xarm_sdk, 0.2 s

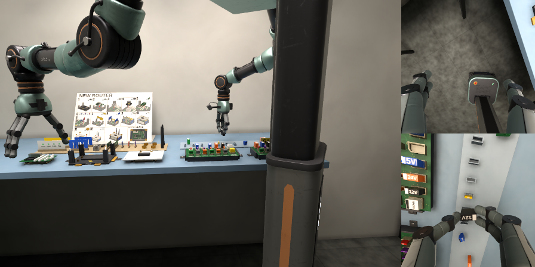R 305 -499 85, 0 0 -100, 70 -71 0, 24, tips 0 -21 145, 12 20 146, -12 20 146. L 545 237 156, 0 0 -100, 0 -100 0, 126, tips 0 75 145, 12 -74 147, -12 -74 147. Base. Camera -186 606 334, 48 -85 -21, -87 -49 -1
right.set_servo_cartesian([305.1, -499.4, 85.5, 179.7, -0.1, 44.7])
right.set_gripper_position(159)
right.move_thumb(0.0, -21.0, 145.0)
right.move_index(11.5, 19.5, 146.0)
right.move_middle(-11.5, 19.8, 146.2)
left.set_servo_cartesian([544.9, 237.3, 155.5, -179.9, 0.1, 0.0])
left.set_gripper_position(850)
left.move_thumb(0.0, 75.1, 145.4)
left.move_index(11.5, -74.1, 146.5)
left.move_middle(-11.5, -74.1, 146.5)
base.move(0.0, 0.0, 0.0)

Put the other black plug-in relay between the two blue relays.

right.set_servo_cartesian([310.2, -468.2, 85.3, 179.8, -0.2, 71.7])
right.set_gripper_position(58)
right.move_thumb(0.0, -18.4, 144.2)
right.move_index(11.5, 16.9, 145.3)
right.move_middle(-11.5, 17.6, 145.7)
left.set_servo_cartesian([544.7, 237.2, 155.5, -179.9, 0.2, 0.0])
base.move(0.0, 0.1, 0.0)
